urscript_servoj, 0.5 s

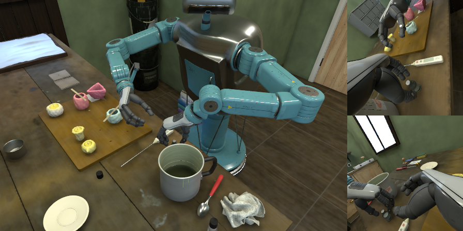R joints 97 19 -80 89 82 -26 69, 595 142 113, -31 85 -42, 94 34 0, 40, tips 15 19 124, 24 75 125, 6 74 125. L joints 112 69 -88 114 93 -56 0, 554 250 51, 0 0 -100, -71 71 0, 38, tips 15 -20 124, 24 -73 125, 6 -74 125. Torso joints 107. Camera 962 714 656, -51 -59 -62, -76 65 1
servoj([1.6901, 0.3320, -1.3904, 1.5475, 1.4387, -0.4458, 1.2104]) # right
rq_move(147) # right
set_thumb([0.015, 0.019, 0.124]) # right
set_index([0.024, 0.075, 0.125]) # right
set_middle([0.006, 0.074, 0.125]) # right
servoj([1.9569, 1.2059, -1.5384, 1.9917, 1.6154, -0.9816, 0.0007]) # left
rq_move(153) # left
set_thumb([0.015, -0.020, 0.124]) # left
set_index([0.024, -0.073, 0.125]) # left
set_middle([0.006, -0.074, 0.125]) # left
set_torso([0.107])

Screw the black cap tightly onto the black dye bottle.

servoj([1.6909, 0.2747, -1.3984, 1.5343, 1.3546, -0.4462, 1.2957]) # right
rq_move(146) # right
set_index([0.024, 0.074, 0.125]) # right
servoj([2.1370, 1.3023, -1.3704, 2.0577, 1.7638, -1.2577, 0.0996]) # left
rq_move(157) # left
set_thumb([0.016, -0.021, 0.124]) # left
set_middle([0.006, -0.073, 0.125]) # left
